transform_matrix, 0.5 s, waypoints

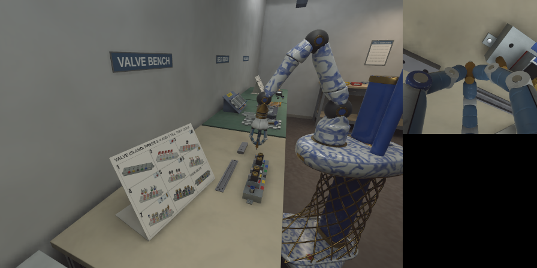R 388 -124 114, 1 -1 -100, 51 86 0, 9, tips 0 -13 145, 11 6 145, -10 6 145. Base. Camera 834 800 565, -12 -92 -38, -99 13 1
matrix: -0.863 0.505 0.005 0.388 0.505 0.863 -0.009 -0.124 -0.009 -0.005 -1.000 0.114; gripper: 0.009; thumb: 0.000 -0.013 0.145; index: 0.011 0.006 0.145; middle: -0.010 0.006 0.145
base: 0.000 0.000 0.000

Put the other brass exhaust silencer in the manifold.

matrix: -0.863 0.505 0.005 0.374 0.505 0.863 -0.001 -0.050 -0.005 0.002 -1.000 0.087; gripper: 0.000; thumb: 0.000 -0.007 0.143; index: 0.004 0.002 0.140; middle: -0.003 0.002 0.141
